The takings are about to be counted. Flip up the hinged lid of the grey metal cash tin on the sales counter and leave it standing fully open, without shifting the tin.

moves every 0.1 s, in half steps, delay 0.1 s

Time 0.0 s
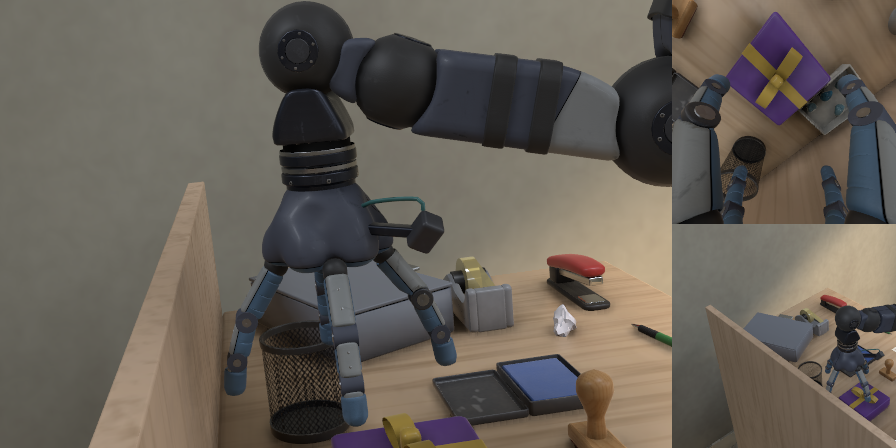C512 R502562411500600500401500488150t500414647i586500647m500586647r414500647e565518402

hold
Rt500508503i496500502m500496502r504500502
Rt500537510i481501507m500481507r519501507
Rt500569507i458503510m499458510r542502510
Rt500592490i446504508m499446508r554503508
Rt500581476i449503502m499449502r551502502
Rt500549478i468502499m500468499r532501499
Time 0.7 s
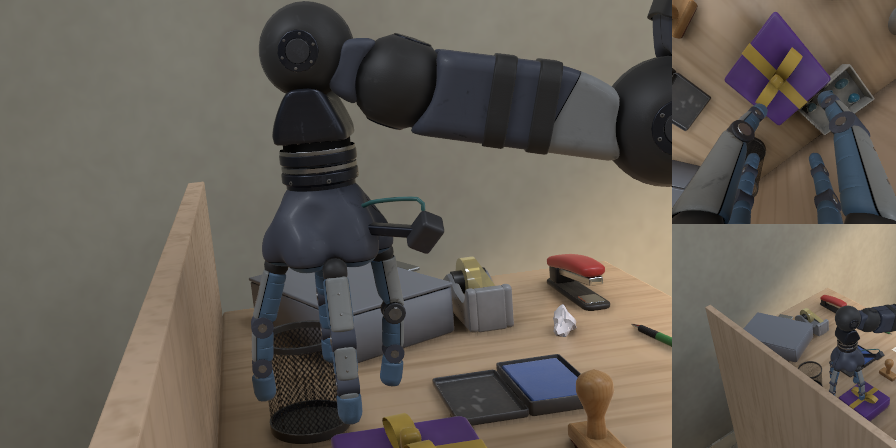C512 R502562411500600500401500488060t500477656i554502656m499554656r446502656e565518402

Rt500520487i490501499m500491499r509500499
Rt500506495i497500499m500496499r503500499
Rt500499500i495499492m500491491r506499492
Rt500490506i493497475m501489473r507498474
Rt500479511i499496458m501492457r503498459
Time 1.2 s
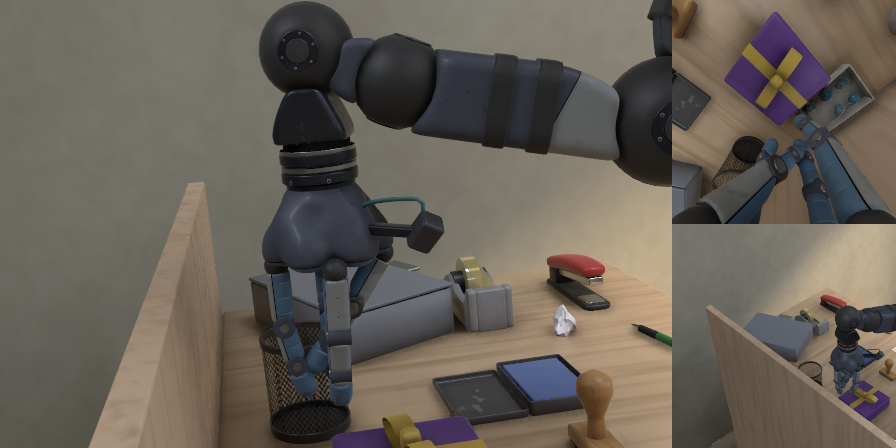C512 R502562411500600500401500488000t500521637i523504654m499527655r477503654e565518402

Rt500480510i506497461m501495459r495498461
Rt500481509m501492468r491499476
Rt500492502i504500490m500502486
Ri503500497m500505496r496500497
Rt500499501m500503498
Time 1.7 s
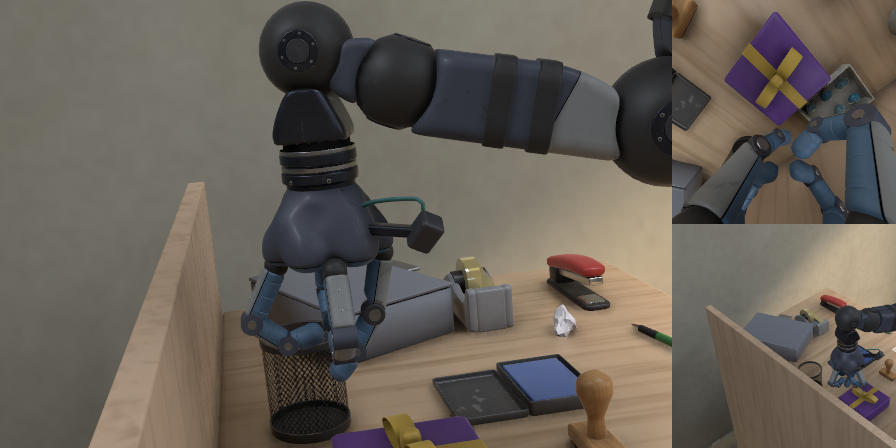C512 R502562411500600500401500488002t500501646i522500609m500520610r479500610e565518402

R503498517502500501500
R510494541504498505500
R516490570505496506500
R521488591510496507500
R522488604511496508500
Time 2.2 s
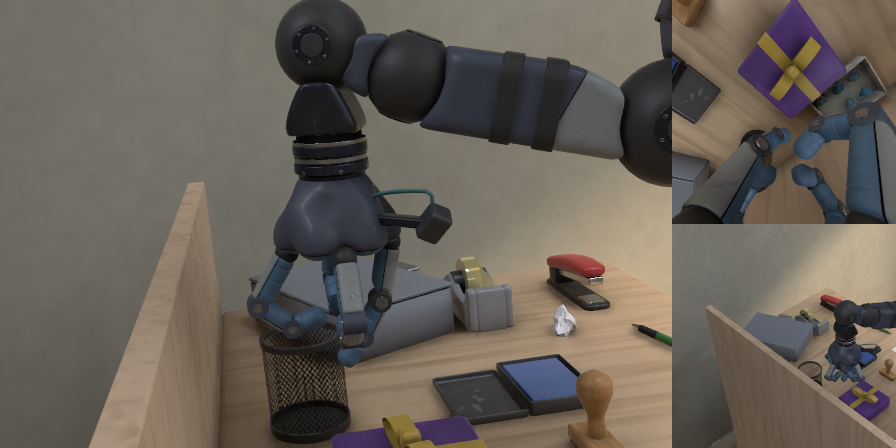C512 R503561419497600502401498486006t500500647i523500608m500523608r477500608e567519404

R524490605513496506500
R522488604513496506500
R522488604514494505500
R524490605515494503500
R521492605513494502500
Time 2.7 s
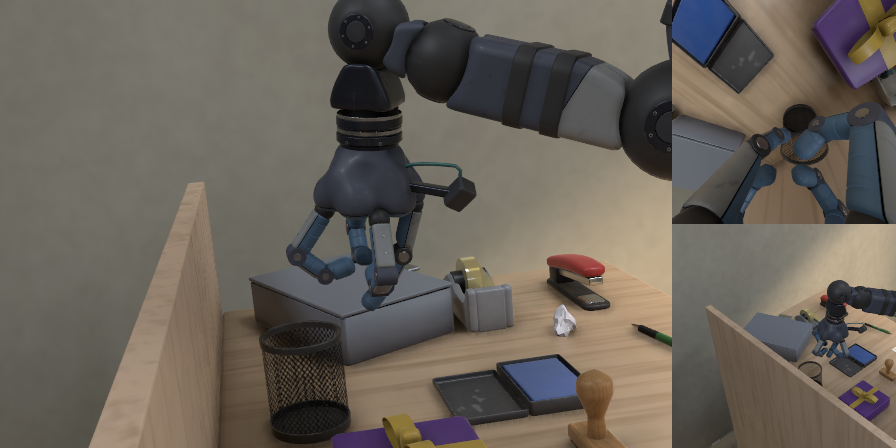C512 R509558444491599511402493482006t500500647i523500608m500523608r477500608e571519411

R522492604513492502500
R521492605513490502500
R524494605513490502500
R524496605514490500500
R524496605513488499500
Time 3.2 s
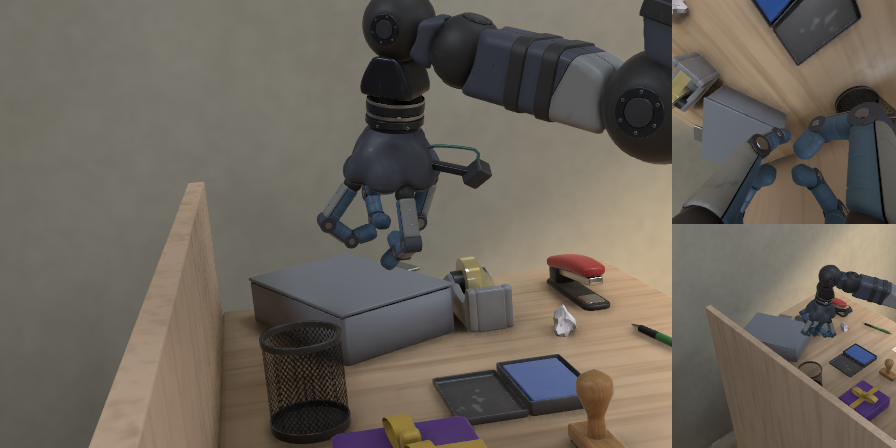C512 R515556475487597522404494473006t500500647i523500608m500523608r477500608e571517421

R521496605512488501500
R522496604510486503500
R525498603510486503500
R525498606508486503500
R524498608507484505500
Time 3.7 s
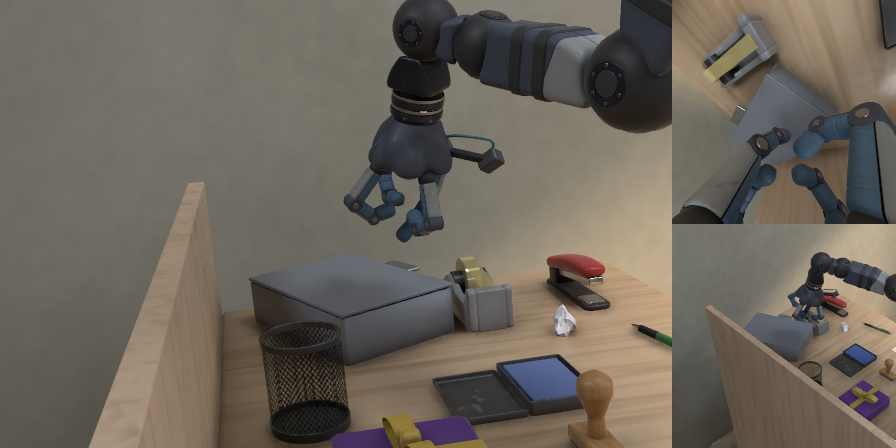C512 R521555504483594530408496461006t500500647i523500608m500523608r477500608e571511435

R524500605506484509500
R525502603504484512500
R521504591502488514500
R517502573500492514500
R512502542499496512500
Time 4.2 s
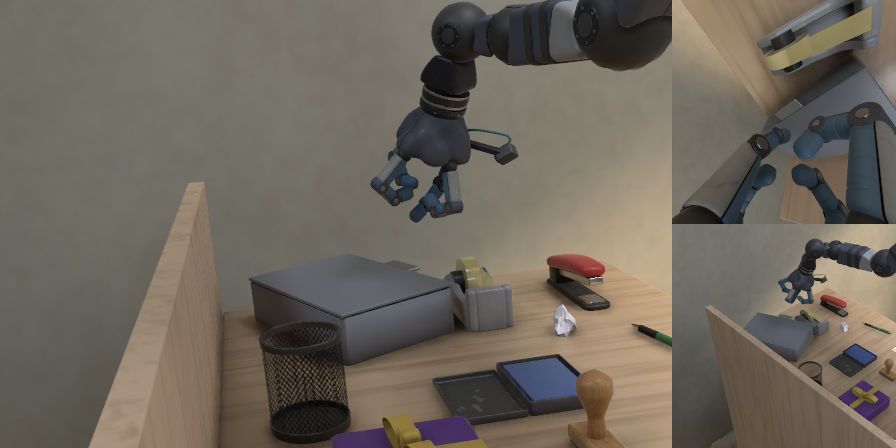C512 R527555531471591530415490449006t500500647i523500608m500523608r477500608e575498455

hold
R500502500
R498500499500500500500
hold
hold
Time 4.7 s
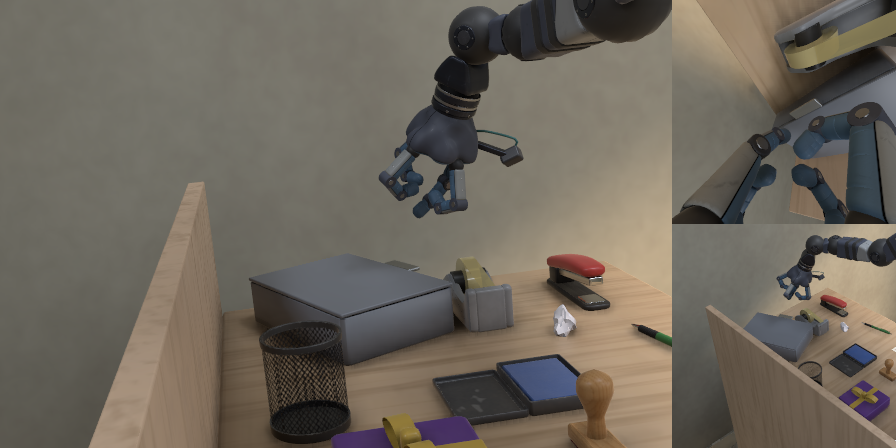C512 R529556537466590529416486447006t500500647i523500608m500523608r477500608e577493460

R500506500
R500520500e500518500
R500538500e500536500
R500550500e500546500
R499550502e500544500
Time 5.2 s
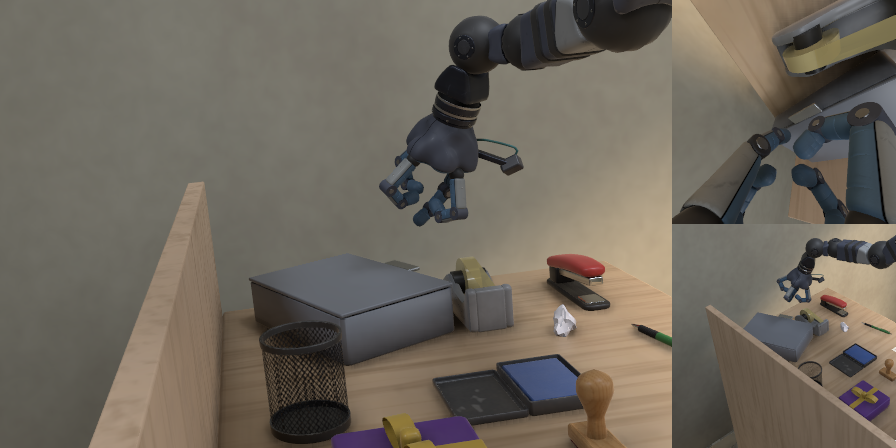C512 R528560536466590529416486447006t500500647i523500608m500523608r477500608e576497460

R500546500e500544500
R501534498e502542501
R500518500e502530501
hold
hold
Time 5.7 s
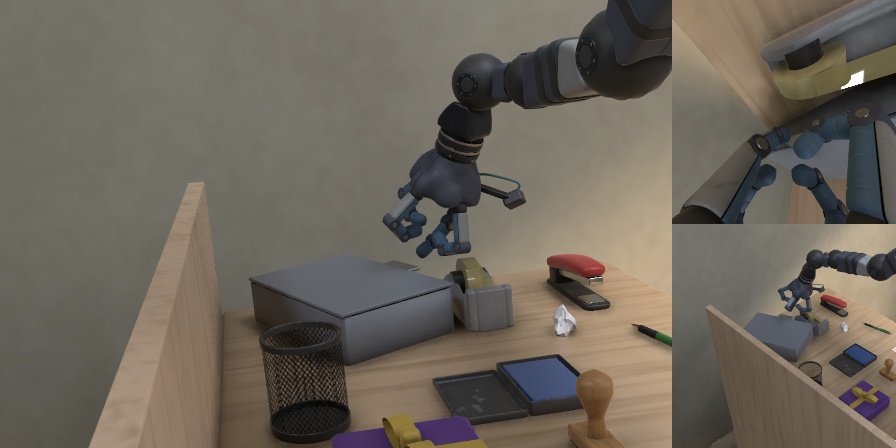C512 R529570536466590529416486447006t500500647i523500608m500523608r477500608e577508460

hold
hold
R493520493495502507500
R488540486491502513500
R485540487491502513500
